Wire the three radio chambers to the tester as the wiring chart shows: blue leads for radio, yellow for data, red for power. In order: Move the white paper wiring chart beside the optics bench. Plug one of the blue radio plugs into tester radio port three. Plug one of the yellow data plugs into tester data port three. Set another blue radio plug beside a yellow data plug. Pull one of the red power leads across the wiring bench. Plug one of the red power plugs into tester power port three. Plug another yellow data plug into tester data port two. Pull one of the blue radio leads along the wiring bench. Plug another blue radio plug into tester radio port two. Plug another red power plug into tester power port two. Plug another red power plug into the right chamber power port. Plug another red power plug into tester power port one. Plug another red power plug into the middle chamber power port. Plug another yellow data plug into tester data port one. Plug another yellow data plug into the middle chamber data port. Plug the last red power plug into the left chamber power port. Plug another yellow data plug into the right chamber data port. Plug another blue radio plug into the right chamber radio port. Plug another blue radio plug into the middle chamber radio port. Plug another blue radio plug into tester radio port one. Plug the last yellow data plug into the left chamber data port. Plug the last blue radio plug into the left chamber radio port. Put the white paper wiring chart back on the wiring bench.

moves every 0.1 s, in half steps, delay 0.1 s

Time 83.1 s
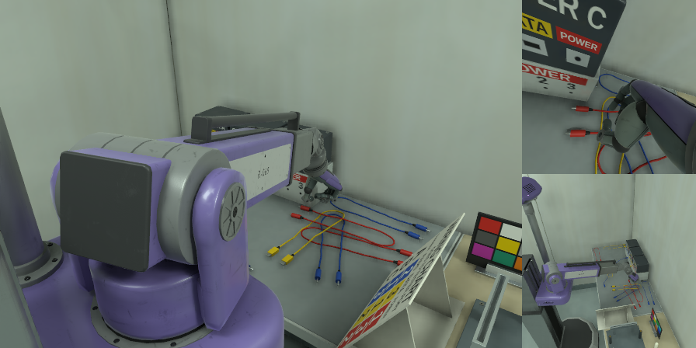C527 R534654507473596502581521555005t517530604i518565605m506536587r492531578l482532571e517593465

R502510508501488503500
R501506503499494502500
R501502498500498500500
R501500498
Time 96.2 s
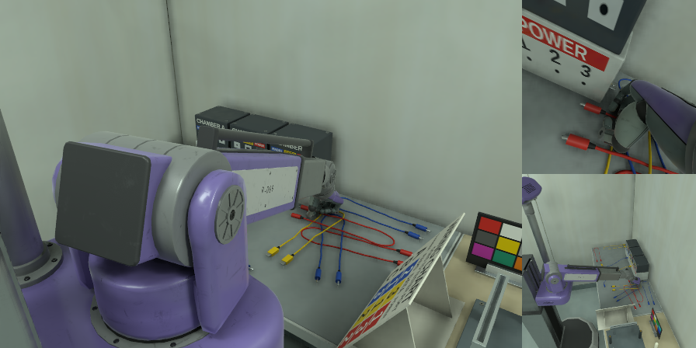C527 R534667511475596512566508574000t518536604i519560603m506536587r491531578l482532570e521608461

Rt500504500i500497501
Ri500496500
R499496497
R500488496t500502500i501496499
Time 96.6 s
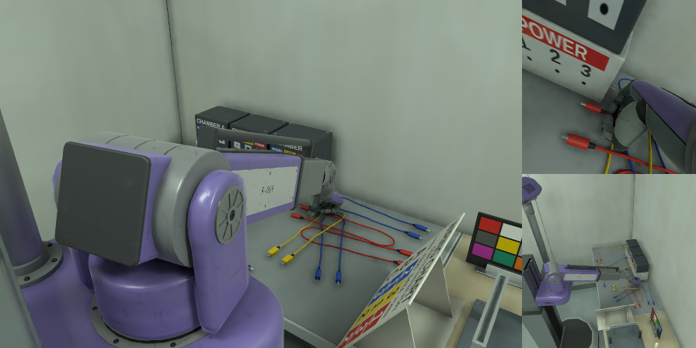C527 R534667511475596511566509574000t518539604i519557603m506536587r491531578l482532570e521608461

R502478497t500502500i501496499
R503470495t500503500i501495499
R506460494
R508454491t500503500i501495498
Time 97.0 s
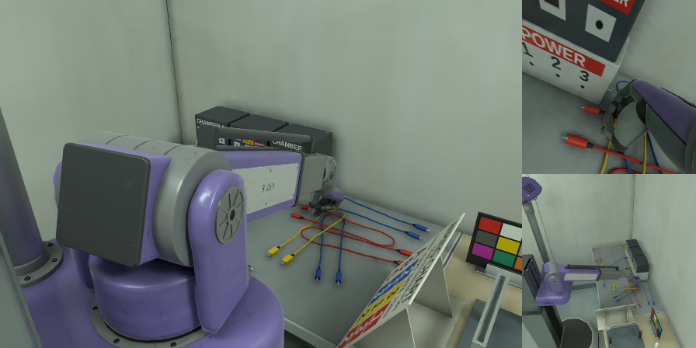C527 R535662511475596511566509574000t518540605i520554604m506536587r491531578l482532570e522603461

R508452491
R508454491t500500498i500497497
R506464494t500503496i500494495m500499498r500499498l501500499
R503478495t500507495i501492494m501498496r500499496l502499496
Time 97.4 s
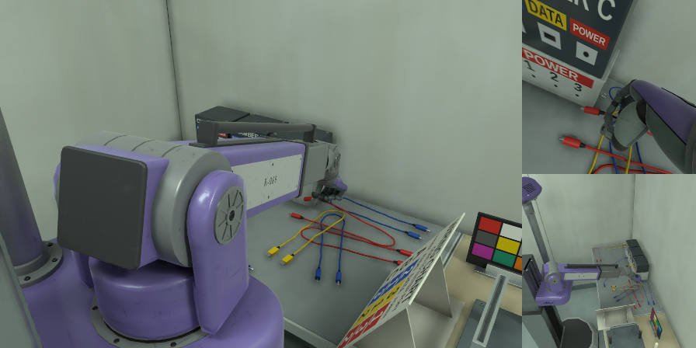C527 R536654509475596511566509574000t518539604i520553603m506536587r491531578l482532570e523596459

Rt501509495i502492494m501498496
Rm500498496r500499496l502499496
Rm500498496r500499496l501499496
Rm500498496r500499496l501499496
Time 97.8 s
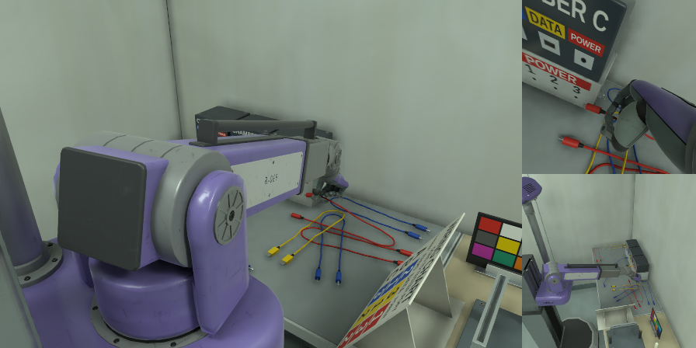C527 R536653509475596511566509574000t518540604i520553603m507533581r491530573l483530563e523595459

Rm500499496r500499496l501500496
Rm500499496r500499496
Rm500499496r500499496l500500498
R490494494500502500500m500499496r500499496l500500498
R472486485502508501500m500499496r500500496
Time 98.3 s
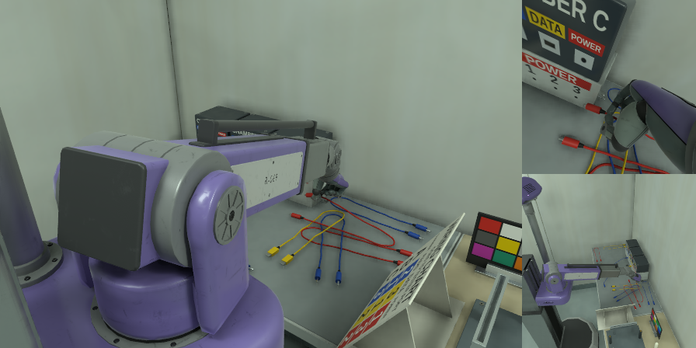C527 R536653509475596511566509574000t518540604i520553603m507532576r492529569l483530559e522595459

R445478475502514501500m500500497r500500496l500501499
R419474464503520502500m500500497l500501499
R399474458502520501500m500501498r500500497
R392478458501516503500m500501498r500500497
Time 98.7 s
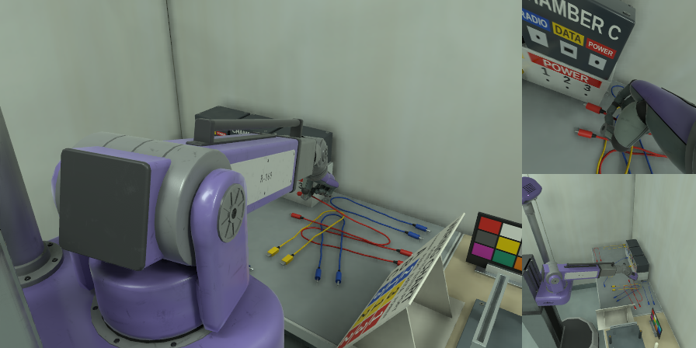C527 R524649505475596515574508567000t518540604i520553603m507532572r492528565l483531557e507591452

R391484463499514502500
R389488466499512502500
R388490468500510500500
R388494468500508500500
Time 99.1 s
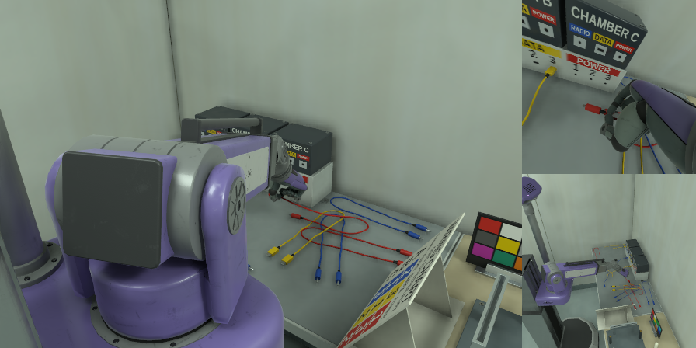C527 R500646497477596518580508559000t518540604i520553603m507532570r492528564l483531556e487589446

R388496468499506502500
R390500469499506502500
R389502471499506502500
R387504470499506502500
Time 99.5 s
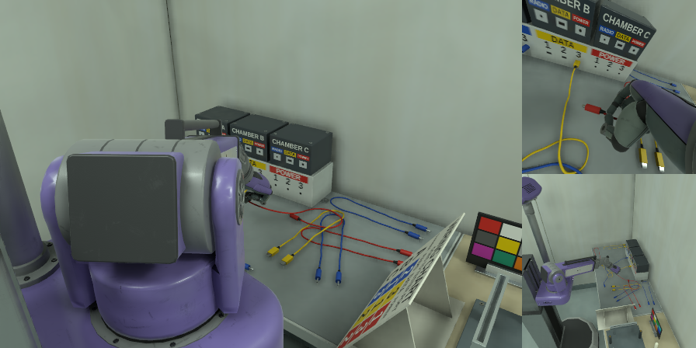C527 R481646492478596519583508556000t518540604i520553603m507532570r492528564l483531556e468588440

R386508471499506502500
R388512472497506501500
R389522474497506501500
R392534473497506501500
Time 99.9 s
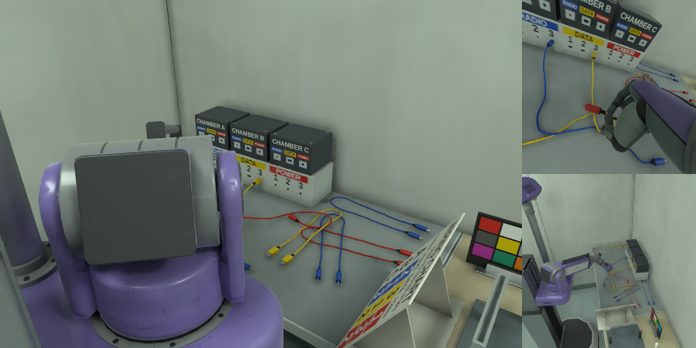C527 R459648487479596519585508552000t518540604i520553603m507532570r492528564l483531556e449590437

R410542477497506501500
R437544484497506501500
R467546489
R489546491499502502500
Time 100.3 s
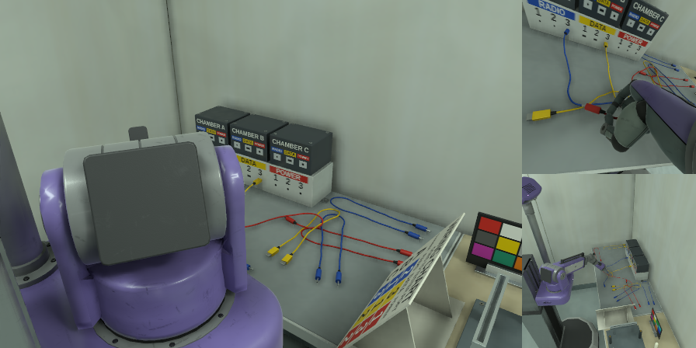C527 R443656484481596519587508548000t518540604i520553603m507532570r492528564l483531556e437597436

R502542489
R507538488
R506528490t500506496i501494495m500500501r500501500l500500502
R504518493t500501499i500501499m500500505r500501505l500501504
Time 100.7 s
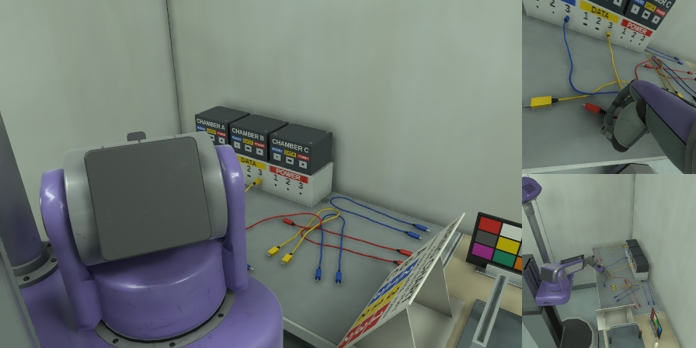C527 R443665482480596519588509548000t518540604i520553603m507532570r492528564l483531556e438604435

Rt499493500i498509501m500503511r499503508l500501511
R504502498t498491501i497512502m499504514r499502510l500500508
Rt500490502i497511502r499501505l500500505
Rt500495500i499505501m500501505r500501503l500501502
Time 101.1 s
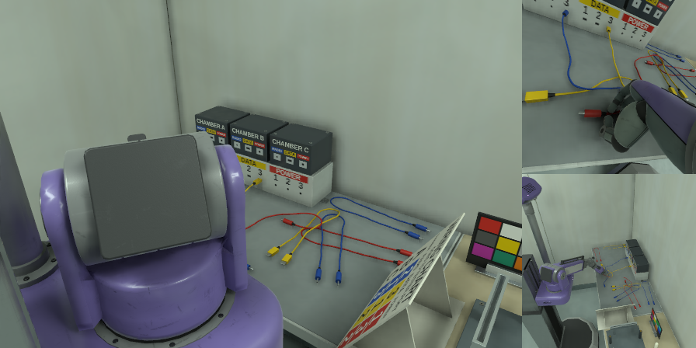C527 R444666481480596519588509548001t517533604i519563604m506535583r491531574l482531565e438605435

R500496500m500501502r500500502l500501502
R500490500t500500499m500500501r500500502l500501502
R502480497r500500502l500500504
R504468493
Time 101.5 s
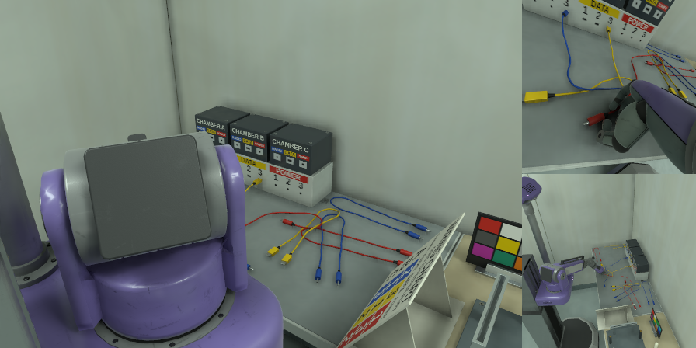C527 R444665481480596519588509548006t518530604i518566605m506536586r491531577l482532568e438603434

R506460490l500500502
R507456488
R507464488
R505476492
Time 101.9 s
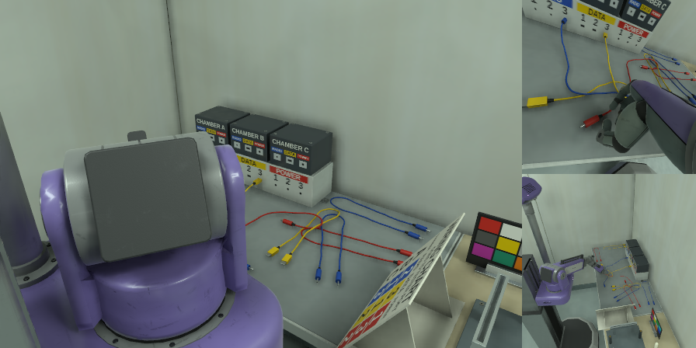C527 R445658480480596519588509548006t518530604i518566605m506536587r491531578l482532570e439597432

hold
R501496498
hold
hold
hold
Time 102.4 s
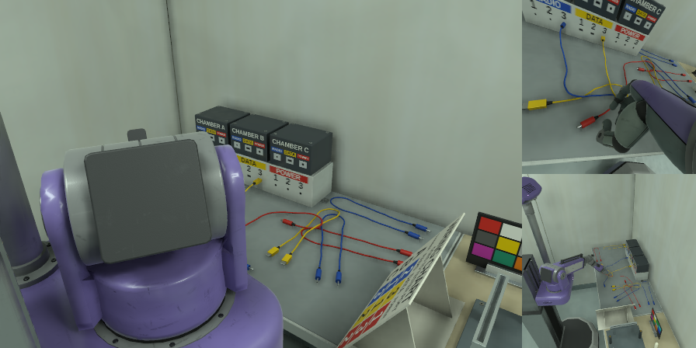C527 R445656479480596519588509548006t518530604i518566605m506536587r491531578l482532570e439596432

R515482502498498499500t500501500i500499500
R531464507498494499500t500504499i500496499m500499499r500499498l501500500
R559452518497490498500t500501500i500499500m500500501r500500499l500500501
R583454526497488498500t500503499i500497499m500500499r500500498l500500499
R602464528498488496500t500499501i500501501m500501501r500501500l500501501
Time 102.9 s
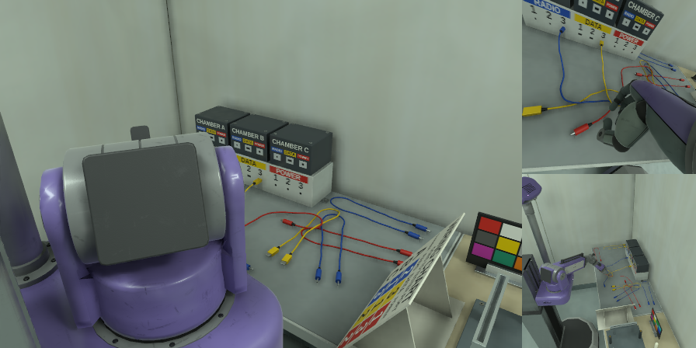C527 R452650481480597516585509551003t518532603i518564604m506536586r491531578l482532570e448589434

R608476527499488497500r500500501
R613486523501488498500r500500501
R617490521503488499500
R616496518506486499500r500500499
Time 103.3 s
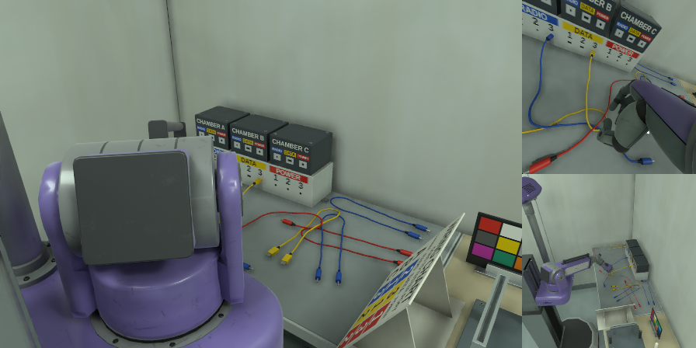C527 R473646486480597513581509558004t518531604i518564605m506536587r491532579l482533570e467586437

R615500515506484499500
R615506512506484499500
R615510512506484499500
R615516512506482499500
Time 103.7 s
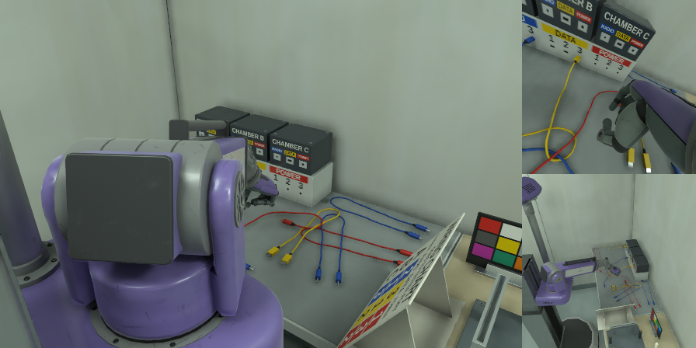C527 R495646489478597514574507567004t518531604i518564605m506536587r491532579l482533570e486588438

R613522511507480500500
R599528512506480501500
R581532510506482501500
R554532508504486500500
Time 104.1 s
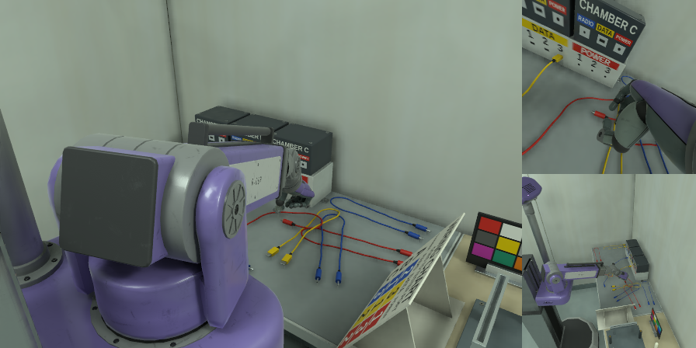C527 R515651492475596514564505576004t518531604i518564605m506536587r491532579l482533570e506594439

R533528504504488498500
R515518502503492499500
R507510500
R503504499502498501500
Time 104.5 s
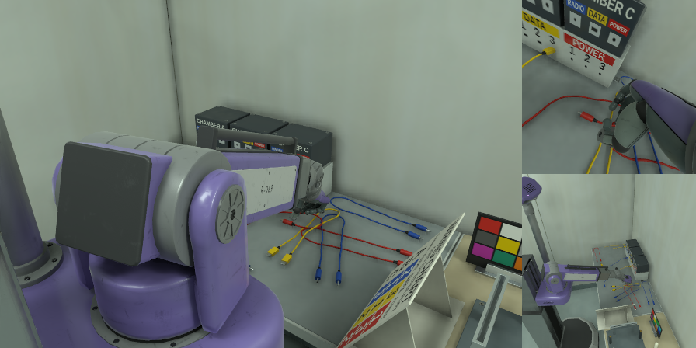C527 R521656493474596514559504581004t518531604i518564605m506536587r491532579l482533570e511598440

hold
hold
hold
R479518508
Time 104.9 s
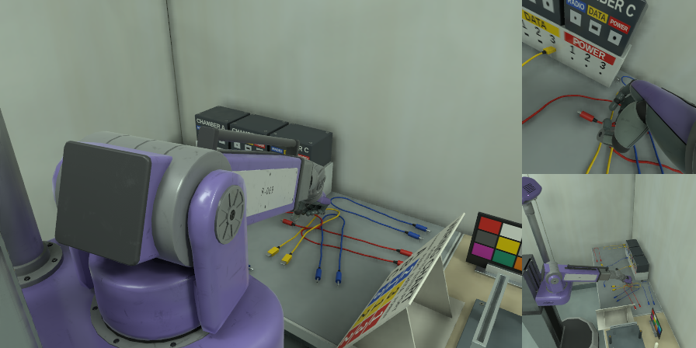C527 R521656493474595515558503581004t518531604i518564605m506536587r491532579l482533570e512598440

R462536516498500499500
R461544518
R479538511
R491532504
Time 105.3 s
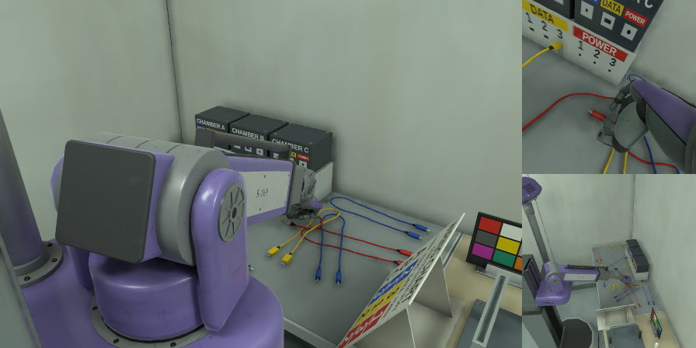C527 R516663496475596514558504581004t518531604i518564605m506536587r491532579l482533570e507605443

R497528501t500502500i500498499
R500518500t500505500i501495499
R501510498
Ri500496500
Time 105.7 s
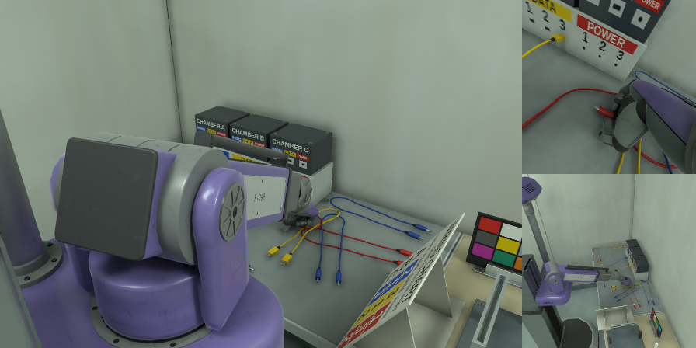C527 R515667497474596514558504581001t518533604i519561604m506536587r491532579l482533570e507608444

Ri500496499
Rt500500499i500499500m500500499
Rt500503498i501497498m500499497r500499496l501499498
Rt500506497i501494497m500498496l501499496
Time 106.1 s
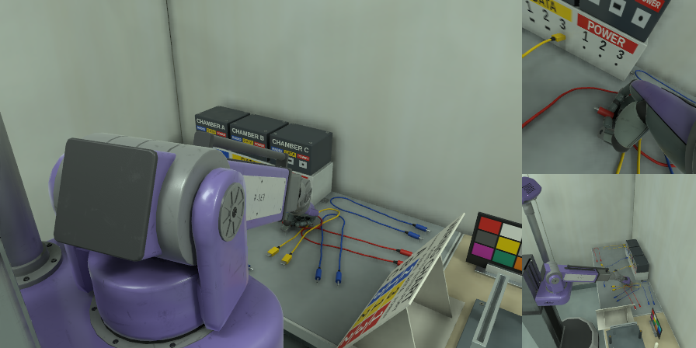C527 R515667496474596514558504581000t518534603i519559603m506536586r491532578l482533570e507608444

Rm500498496r500499496l502499496
Rt500506498i501493497m500498496r500499496l502499496
Rm500498496r500499496l501499496
R501498498m500499496r500499496l501499496
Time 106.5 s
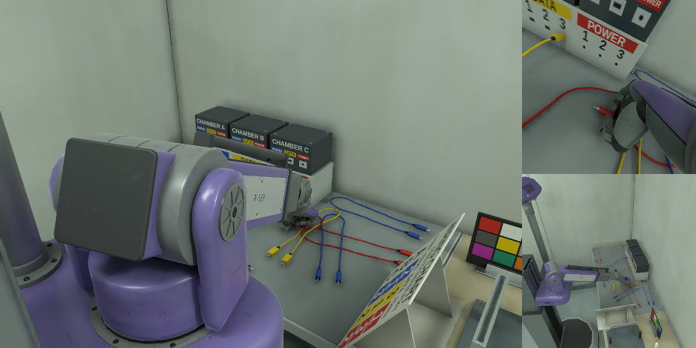C527 R515667496474596514558504581000t519536603i519559603m506534581r492530574l483531564e507608444

R501490498i501492497m500499496r500499496l501499496
R501482498m500499496r500499496l501500497
R501476498t499503498i501494497m500499496r500499496l500500498
R501470498t499501499i501496498m500499496r500499496
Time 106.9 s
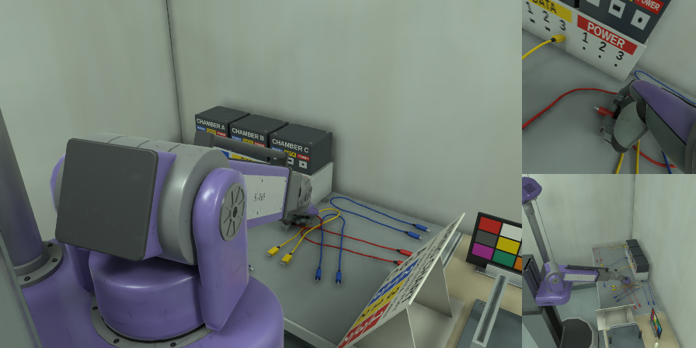C527 R515666496474596514558504581000t518536604i519558604m507533576r492529569l484530560e506606444

R501466498m500500497r500500496l500501499
R501466498l500501501
R499474497m500501500
R501484498
